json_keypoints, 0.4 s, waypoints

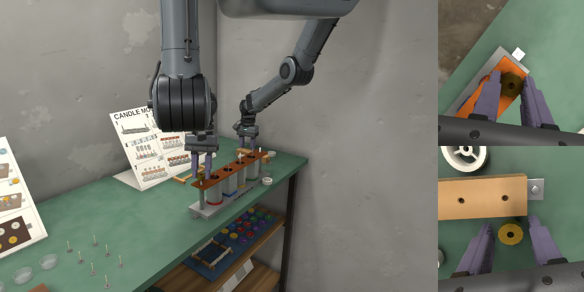R 492 -274 15, 0 0 -100, 89 46 0, 45. L 152 150 134, -15 13 -98, 64 77 0, 28. Base. Camera -549 508 521, 80 -48 -35, -51 -86 0
{"right": {"points": [492.3, -273.7, 135.3, 463.3, -288.7, 15.3, 521.4, -258.9, 15.3]}, "left": {"points": [170.4, 134.6, 252.0, 167.5, 168.6, 134.4, 136.3, 131.5, 134.5]}, "base": [0.0, 0.0, 0.000]}

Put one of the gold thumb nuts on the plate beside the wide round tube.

{"right": {"points": [492.0, -273.6, 135.9, 462.8, -288.3, 15.9, 521.2, -259.0, 15.9]}, "left": {"points": [171.0, 134.5, 241.7, 166.3, 166.3, 124.0, 138.7, 132.8, 124.1]}, "base": [0.0, 0.2, 0.000]}
